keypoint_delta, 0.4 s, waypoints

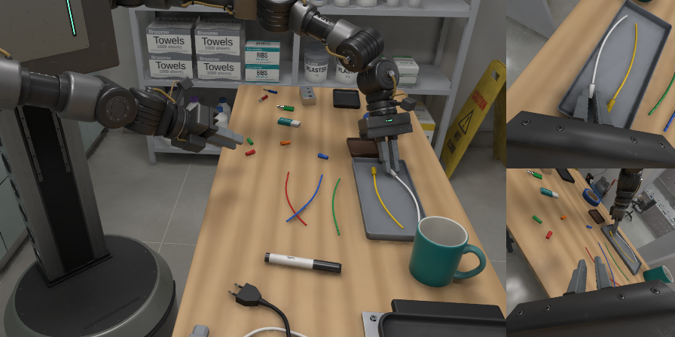R -40 474 847, 80 49 33, 59 -68 -42, 16. L 320 567 891, 15 83 -53, -97 2 -25, 10. Camera 587, 0 54 84, 100 0 0

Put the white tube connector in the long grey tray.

R500500500 L500501500490499497509499502
